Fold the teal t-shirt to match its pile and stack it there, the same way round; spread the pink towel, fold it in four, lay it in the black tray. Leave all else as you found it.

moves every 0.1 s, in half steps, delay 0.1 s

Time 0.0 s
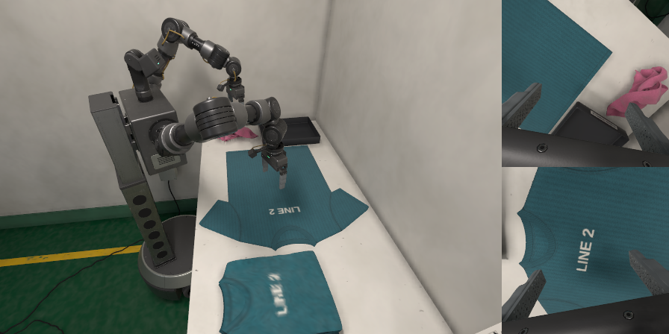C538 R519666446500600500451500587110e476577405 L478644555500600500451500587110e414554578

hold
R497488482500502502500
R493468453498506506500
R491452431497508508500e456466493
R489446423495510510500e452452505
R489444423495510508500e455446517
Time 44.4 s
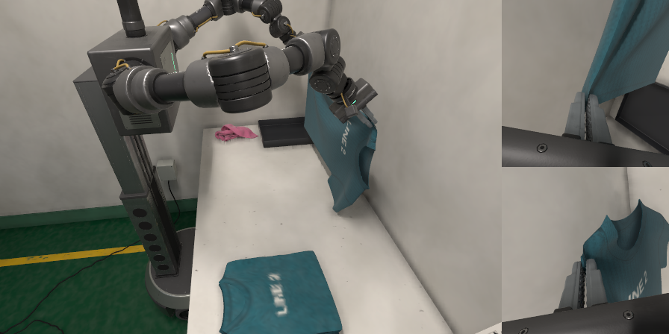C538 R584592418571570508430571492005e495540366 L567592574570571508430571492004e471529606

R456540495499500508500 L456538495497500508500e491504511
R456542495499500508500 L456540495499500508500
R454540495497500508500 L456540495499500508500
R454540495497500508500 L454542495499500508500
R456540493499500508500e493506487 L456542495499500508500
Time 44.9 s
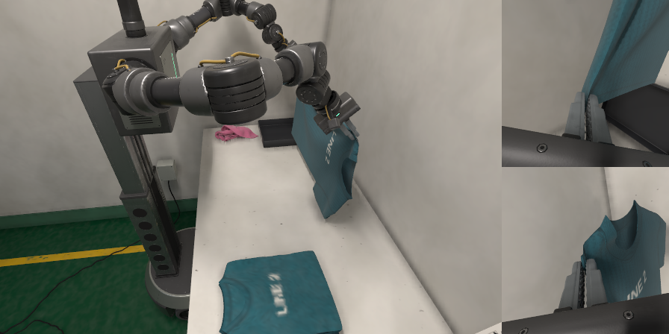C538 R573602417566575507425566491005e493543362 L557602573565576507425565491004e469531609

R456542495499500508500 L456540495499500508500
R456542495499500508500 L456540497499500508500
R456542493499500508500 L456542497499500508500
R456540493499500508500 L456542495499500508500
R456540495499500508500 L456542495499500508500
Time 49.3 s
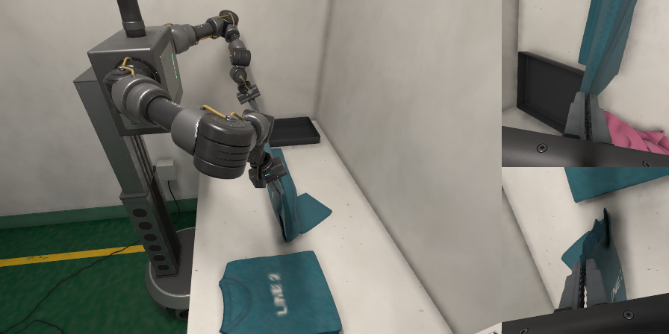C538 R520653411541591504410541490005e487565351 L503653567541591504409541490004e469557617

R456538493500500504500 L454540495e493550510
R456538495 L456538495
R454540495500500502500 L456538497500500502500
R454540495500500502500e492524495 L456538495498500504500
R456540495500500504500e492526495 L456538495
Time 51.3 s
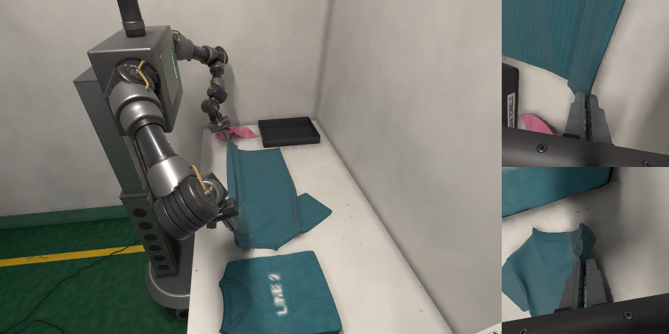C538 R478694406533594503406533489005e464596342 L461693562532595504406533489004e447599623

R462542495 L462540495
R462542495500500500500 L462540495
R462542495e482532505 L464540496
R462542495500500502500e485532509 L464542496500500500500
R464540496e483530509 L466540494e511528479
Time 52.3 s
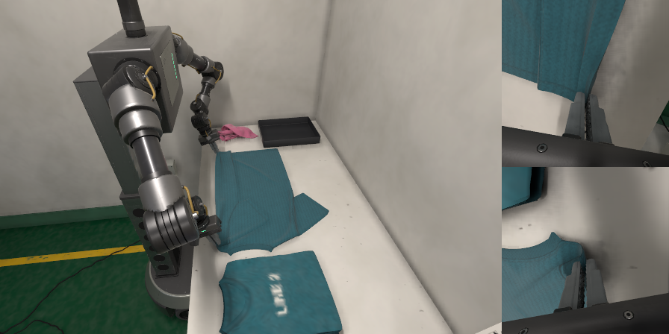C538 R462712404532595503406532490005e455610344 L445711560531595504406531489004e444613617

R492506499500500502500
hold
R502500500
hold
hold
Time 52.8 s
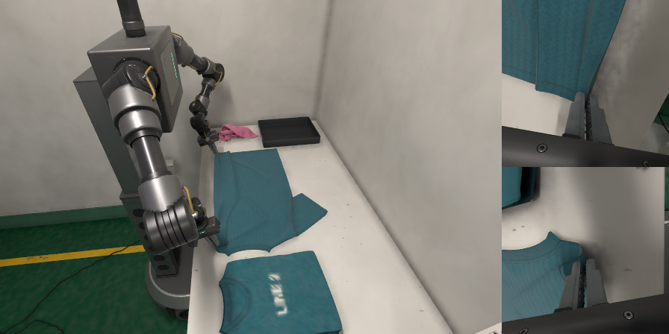C538 R461712404531595503406531490005e455610344 L444712560531595504405531489004e445614616

R500500500500500500525 L500500500500500500526
hold
R500500500
hold
hold
hold
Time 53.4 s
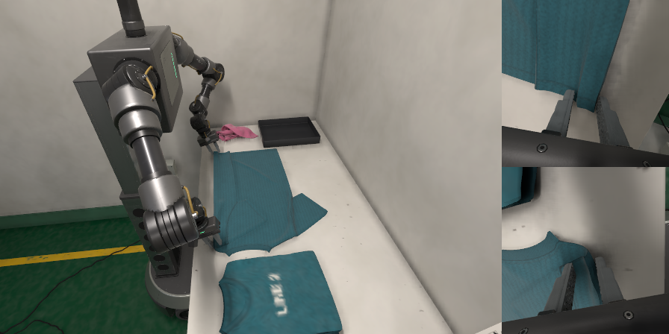C538 R461712404531595503406531490030e455610344 L444712560531595504405531489030e445614616

R496500500 L496500500
R492500499 L492500499e510502495
R490500499 L490500499e515502493
hold
L498500500500500500500
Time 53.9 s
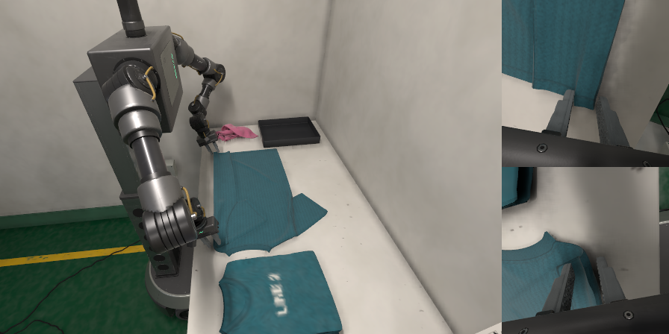C538 R460712404531595503405531490030e454611344 L443712560530595503405531489030e446614615

hold
hold
R500488500 L500490500500500502500
R498474500500500502504 L498478500500500502503
R498456500500500504500 L498460500500500504500
R500444500497500508505 L496448498500500506505e492466530
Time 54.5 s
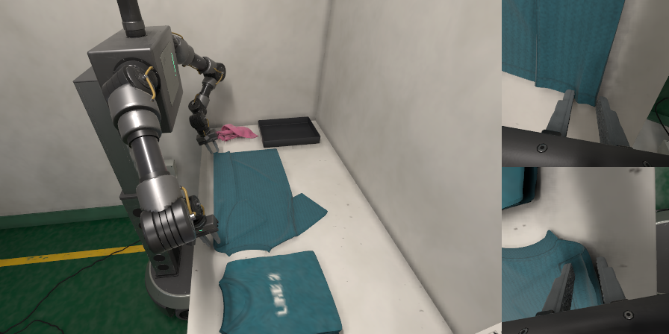C538 R460708404530595503405530489032e454608342 L442708560529596503405529489033e447612616

R510434501499500510500 L506440496498500506500e493450538
R524434502499500508500 L516440495498500506500e533440516
R536442500499500508500 L530448494498500506500e592434478
R544450501499500508500 L540456495e624434448
R552454498497500510500 L548460499502500504500e625438430
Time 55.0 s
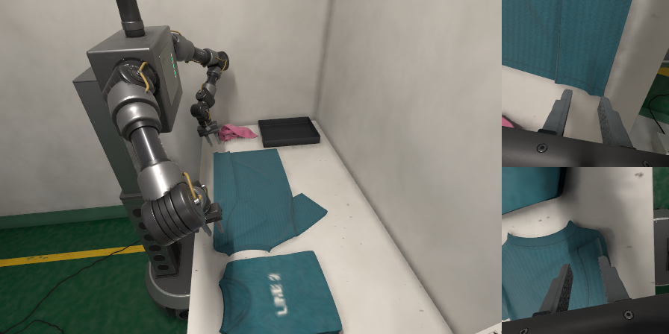C538 R466693404524597503404524489035e464595341 L447694558525597501404525489035e458598617

R558450498497500510500 L554460500e609438431
R564446496497500510503 L560458500502500504503e584440442
R562444496497502510500 L560456500e557446460
R564442500495502510500 L562454498502500504500e536452476
R566442500495500510500 L565454494502500504500e519458489
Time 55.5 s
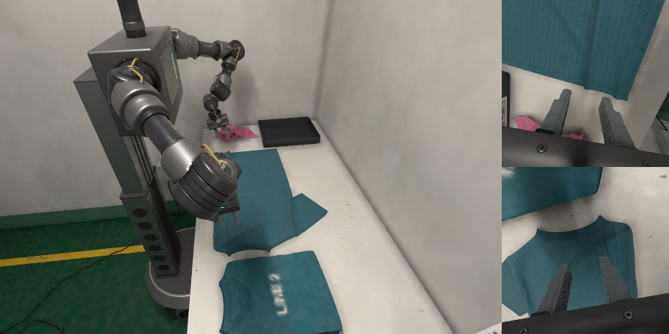C538 R481679404517599502402517489038e480581347 L462683557523597501403523489038e475584607

R566442500497500510500 L565456492502500504500e510466499
R566442500499500510500 L565454492502498504500e504472504
R564444500499500510500 L563454492e504474506
R566442502497500508500 L565452492500500502500e506460500
R566442502497500508500 L563454492500500502500
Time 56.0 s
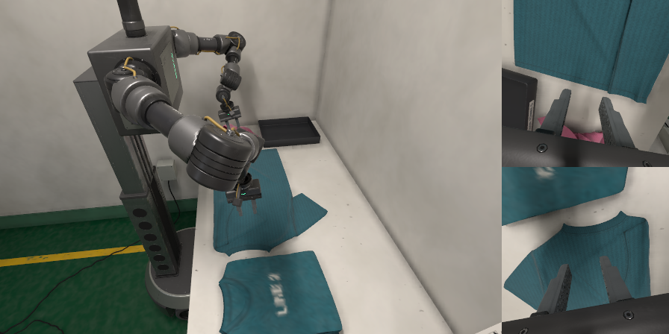C538 R497665404509600501401509489038e485567350 L478672555520598502403520489038e476576608

R566442502497500508500 L565454492500500504500
R564446502499500508500e517454519 L563456492
R560448500499500508500e517458521 L559458492500500502500
R552454502499500508500e515466519 L549462493500500502500
R536466500e511474515 L536472496
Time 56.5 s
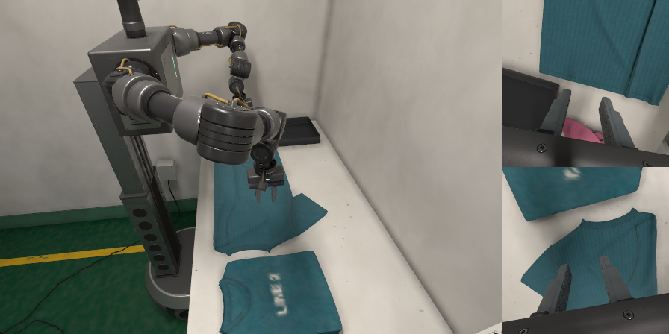C538 R512652404502600500401502489038e489556355 L492661553518598502402518489038e479565606

R522478501e507482511 L522482498
R510490501e502492502 L510492499
hold
hold
L500500500
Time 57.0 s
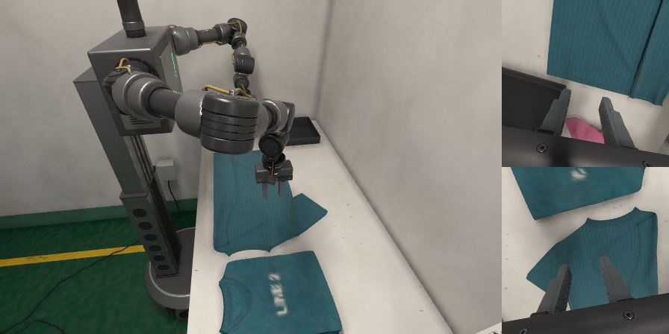C538 R515649405501600500401501489038e490554356 L495659553517598502402517489038e480562605

hold
R500500500500500502500
hold
L500502500
hold
hold
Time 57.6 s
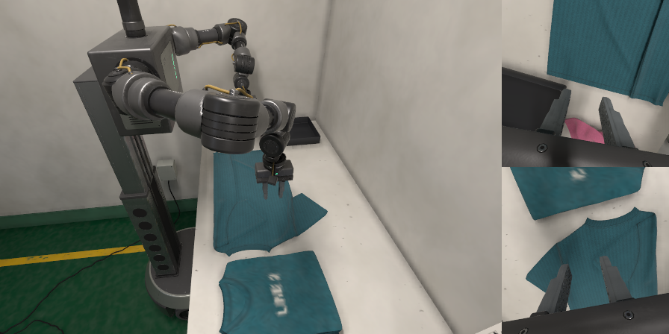C538 R515649405500600500401500489038e490554356 L495659553517598502402517489038e480563605

hold
R498502500 L500502500
R498510500e500510500 L500510500e500508500
R500522500e500524500 L500522500e500520500
R500536500e500536500 L500536500e500534500
R500548500e502544502 L500546500e500546500
R500548500e502544502 L500548500e500548500
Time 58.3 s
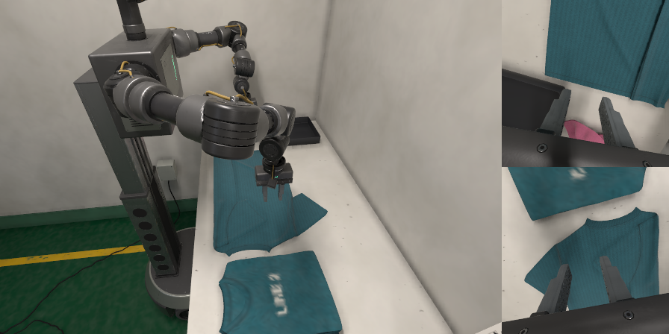C538 R515655405500600500401500489038e491560356 L495665553517599502402517489038e480569605

R500544500e500542500 L500544500e500544500
R500542500e500542500 L500542500e500542500
R498540500e500540500 L500538500e500538500
R500534500e500536500 L500534500e500534500
R500534500e500536500 L500534500e500536500
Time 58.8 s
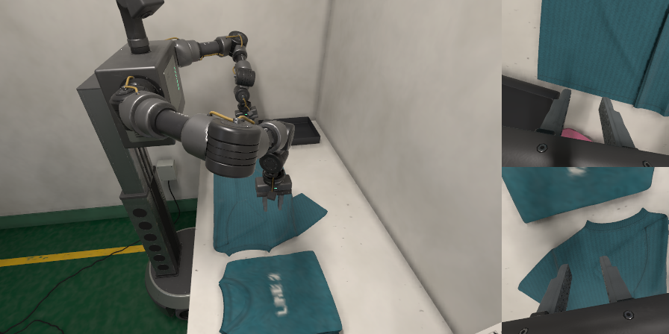C538 R515666404500600500401500489038e491570356 L495675553517598502402517489038e480579605

R500536500e500538502 L498538500e500538500
R500542500e500542500 L500542500e500542500
R500540502e500542500 L500540500e500540500
R500542500e500542500 L500540500e500542502
R500542500e500542500 L500542500e500542502
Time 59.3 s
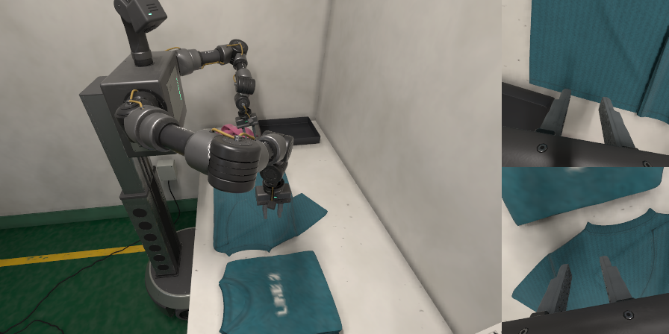C538 R515675405500600500401500489038e491580356 L495685553517599502402517489038e480589605

R498540500e500540500 L500540500e500540500
R500534500e500536502 L500536500e500536500
R500538500e498540498 L498540500e500540500
R500544500e500544500 L498544500e500544500
R498542500e500542500 L500540500e500540500
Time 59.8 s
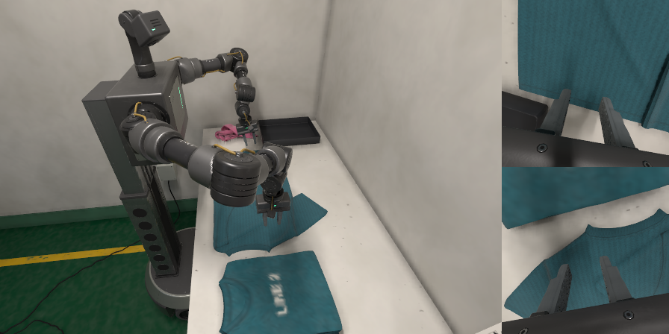C538 R515685405500600500401500489038e491591356 L495695553517598502402517489038e480600605

R500534500e500534500 L502534500e500534500
R500524500e498528500 L500524500e500526502
R500514500e498516500 L498514500
Re500508502
hold
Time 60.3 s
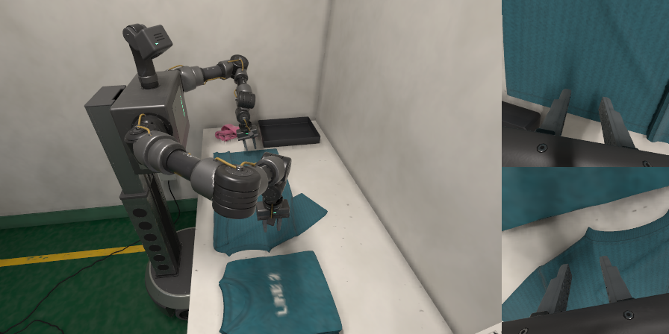C538 R515692405500600500401500489038e490596356 L495702553517598502402517489038e480605605

hold
hold
R500500500
R504500504 L504500502
R513502511 L510500505500500502500
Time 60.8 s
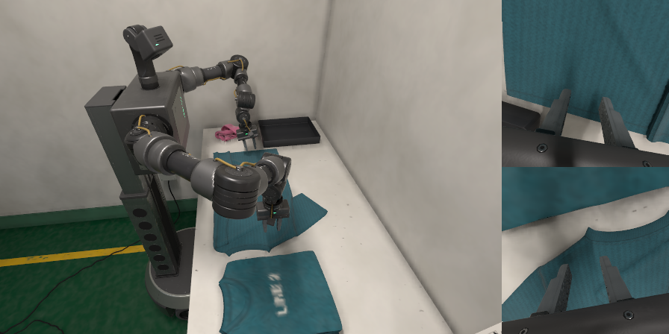C538 R515692405500600500401500489038e491596356 L495702553517598502402517489038e480605605

R530504524 L519500509500500504500
R549508539 L531502516500500506500
R565510551 L539502521498500506500
R571510553 L545502523497500508500
R571510553 L544500525499500508500
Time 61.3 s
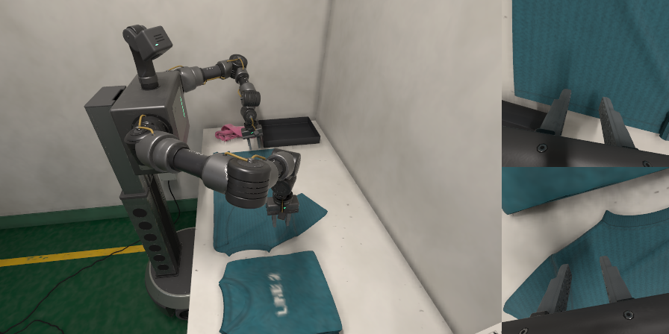C538 R528694414500600500401500489038e499598368 L503702557512599501401512489038e478605607

R571510553 L545500523500500506500
R571510553 L543500521500500506500
R571510553 L543500521499500508500
R570510555e532506584 L543500521499500508500
R570510555 L543502523500500506500
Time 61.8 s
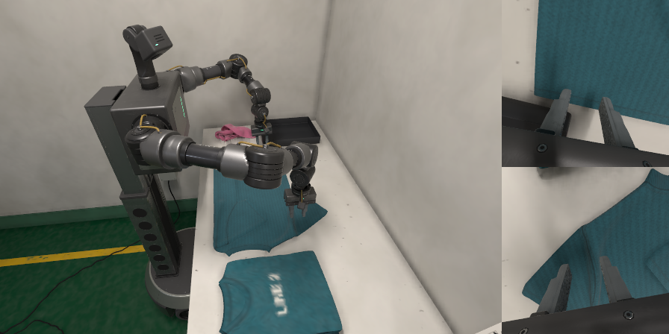C538 R545696427499600500401499489038e508600387 L514702562506600500401506489038e480604606

R571508553 L541504521500500506497
R569510553500502498500 L539506521500500506497
R569516553 L535510518500500506500
R565524549 L531520518500500504500
R557536544 L527528516
